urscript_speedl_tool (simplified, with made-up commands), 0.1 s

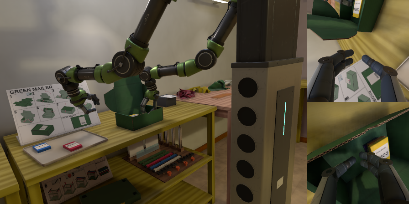R -60 318 1163, -33 93 -17, -83 -37 -42, 8, tips 0 -13 145, 12 11 146, -12 12 147. L -337 234 1069, 42 57 71, -28 82 -49, 19, tips 0 18 145, 12 -18 146, -12 -18 146. Base. Camera 373, -1 21 98, 100 7 0

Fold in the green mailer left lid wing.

right: speedl(in_tool([0.001, -0.042, 0.082, 0.00, 0.00, 0.00]), a=5)
right: rq_move(239)
right: set_thumb([0.000, 0.000, 0.000])
right: set_index([0.000, 0.000, 0.000])
right: set_middle([0.000, 0.000, 0.000])
left: speedl(in_tool([0.016, -0.032, 0.064, 0.00, 0.00, 0.00]), a=5)
left: rq_move(218)
left: set_thumb([0.000, 0.000, 0.000])
left: set_index([0.000, 0.000, 0.000])
left: set_middle([0.000, 0.000, 0.000])
set_base([0.000, 0.000, 0.00])
